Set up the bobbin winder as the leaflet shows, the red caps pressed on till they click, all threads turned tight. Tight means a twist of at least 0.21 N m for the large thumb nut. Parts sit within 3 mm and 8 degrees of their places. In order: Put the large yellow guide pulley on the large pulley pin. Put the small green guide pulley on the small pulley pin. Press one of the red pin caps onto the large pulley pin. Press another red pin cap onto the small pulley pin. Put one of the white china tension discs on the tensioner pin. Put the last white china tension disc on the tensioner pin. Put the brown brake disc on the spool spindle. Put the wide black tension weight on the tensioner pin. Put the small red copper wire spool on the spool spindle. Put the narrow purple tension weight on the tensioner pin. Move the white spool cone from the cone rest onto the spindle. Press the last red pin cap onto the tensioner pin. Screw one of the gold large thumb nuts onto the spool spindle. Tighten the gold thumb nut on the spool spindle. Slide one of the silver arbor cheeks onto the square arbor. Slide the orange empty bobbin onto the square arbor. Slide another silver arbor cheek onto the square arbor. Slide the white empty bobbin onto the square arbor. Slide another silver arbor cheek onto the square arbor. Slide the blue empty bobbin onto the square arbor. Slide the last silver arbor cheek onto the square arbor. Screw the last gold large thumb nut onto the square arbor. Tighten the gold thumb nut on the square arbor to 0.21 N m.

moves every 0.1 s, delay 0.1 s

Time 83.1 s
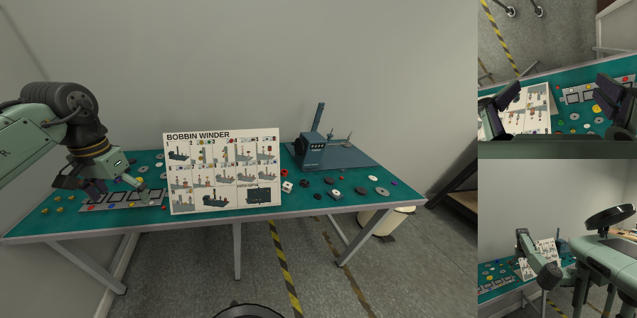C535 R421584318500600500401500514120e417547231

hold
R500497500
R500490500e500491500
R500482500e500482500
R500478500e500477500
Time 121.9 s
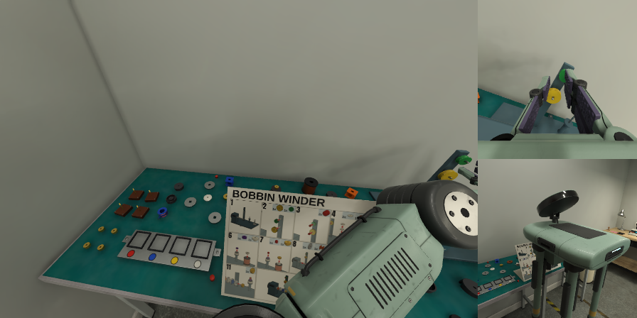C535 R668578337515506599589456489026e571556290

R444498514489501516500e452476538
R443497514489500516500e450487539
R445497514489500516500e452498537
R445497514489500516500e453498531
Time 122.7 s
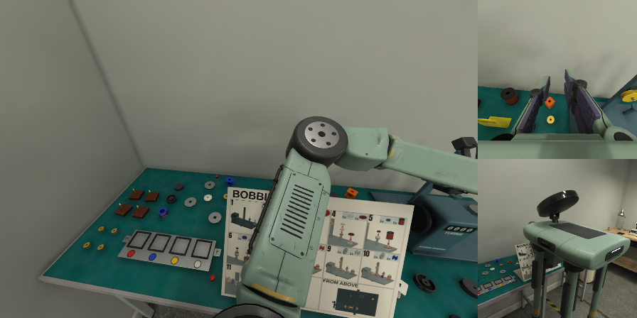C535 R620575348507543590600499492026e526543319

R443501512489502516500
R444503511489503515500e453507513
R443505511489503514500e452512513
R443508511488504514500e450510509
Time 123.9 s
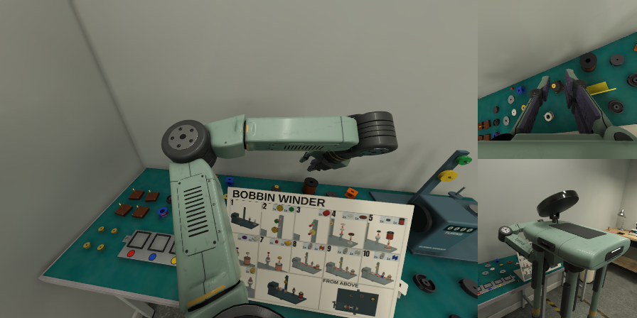C535 R551586358492578563582541460026e464549319

R446516506490509508500
R446516506491510508500
R447516507492510508500
R446517507492510507500
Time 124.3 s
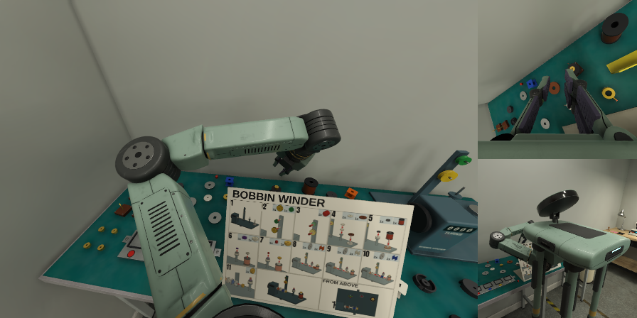C535 R529592361491584553570543443026e445556310

R446517507492511507500
R446517507492512506500e465522472
R447517508493512506500e469522472
R448517508493512505500
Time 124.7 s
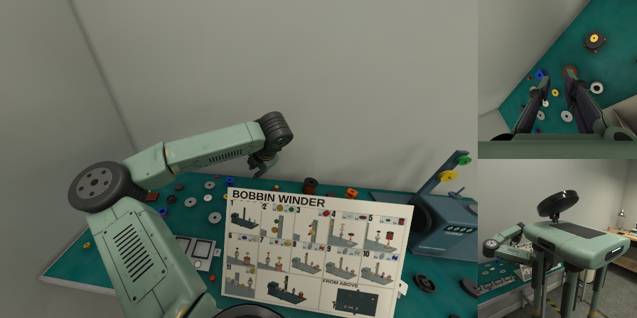C535 R507599364492589545556541428026e430565298

R447518508493512505500
R448518508494513505500
R447518510494513505500
R453517516493514505500
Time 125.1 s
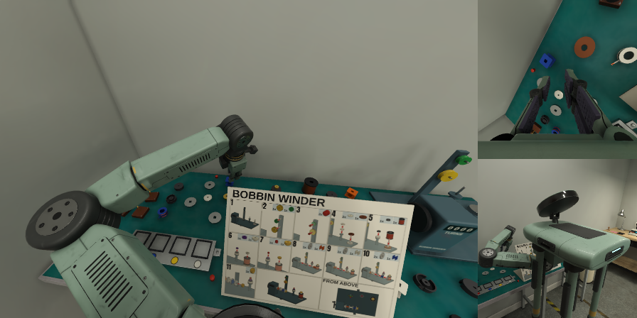C535 R485607367493592538539538416026e421571287

R459517523492516505500
R470515532491517504500
R481512538491518502500
R492510544491518501500
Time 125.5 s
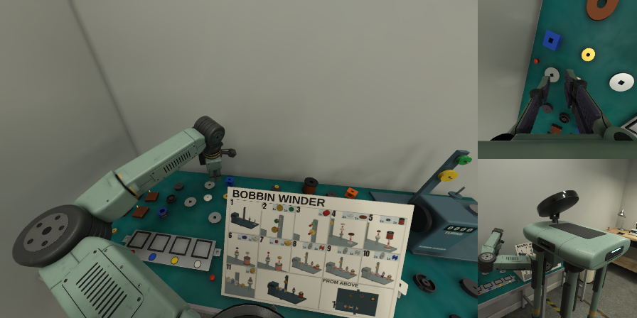C535 R470613376495595529520530407026e421574287

R498511547492518501500
R502516543493516501500
R502522537495513501500
R502523522497508501500
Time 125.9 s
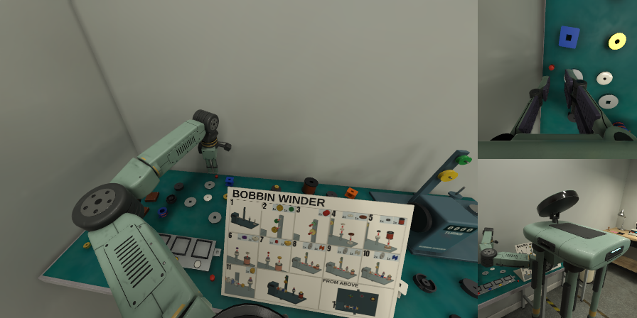C535 R468618394500599517496517402026e431575302

R502519510
R501510503
R501503501
R501500500
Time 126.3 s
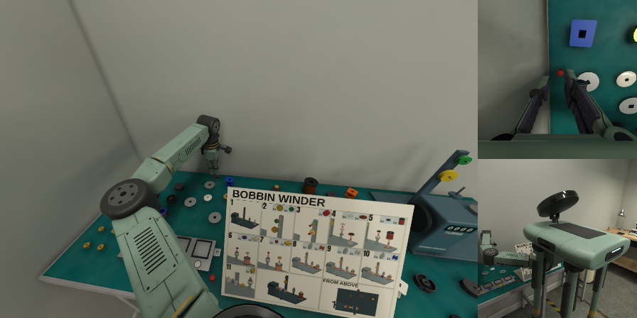C535 R468626400500599514489514402026e436578307

R501500500
hold
hold
R501506500500501500500
R501512499
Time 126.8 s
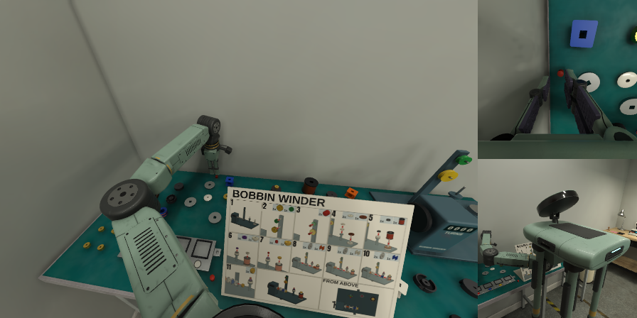C535 R468626400500599515489515402026e436578307

R501517499
R500517499
R500515499e498512498
R500511500
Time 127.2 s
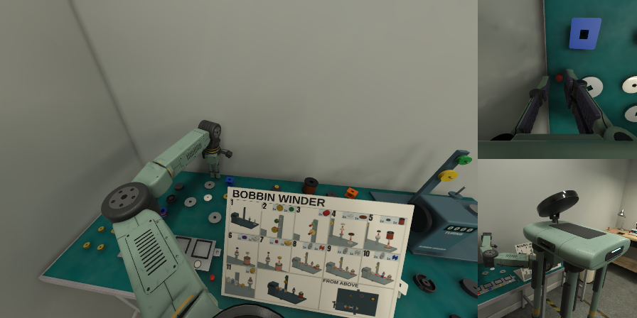C535 R469632399500599514488514402026e435582307

hold
R500502500
hold
R500500500501500500474
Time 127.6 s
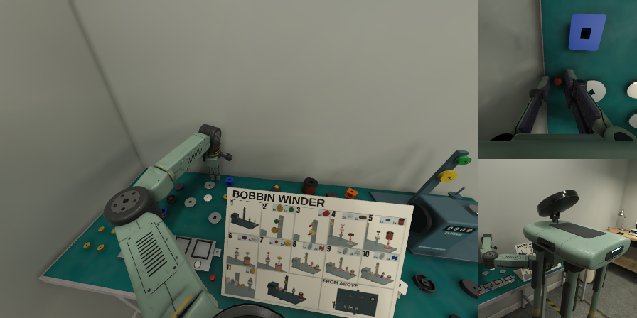C535 R469635399500599514488514402026e435584307

hold
hold
hold
hold
hold
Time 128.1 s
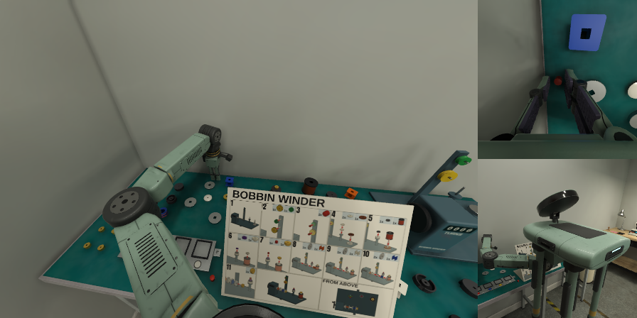C535 R469635399501599515488515402026e435584307

hold
hold
hold
hold
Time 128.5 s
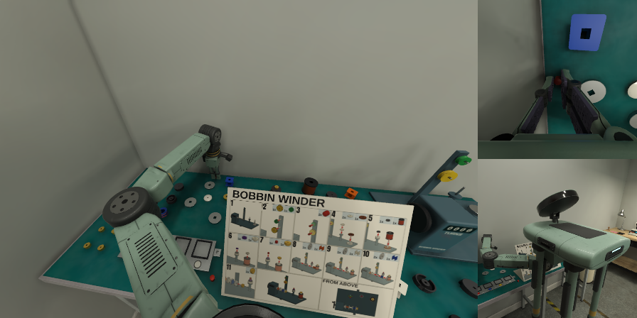C535 R469635399500599515488515402012e435584307

hold
hold
hold
hold
R500492500
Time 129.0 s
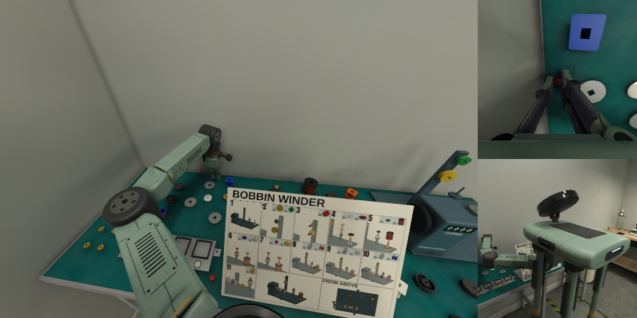C535 R469635399500599515488515402011e435584307

R500482500
R501468500
R504459498500499499500
R514455494501497497500
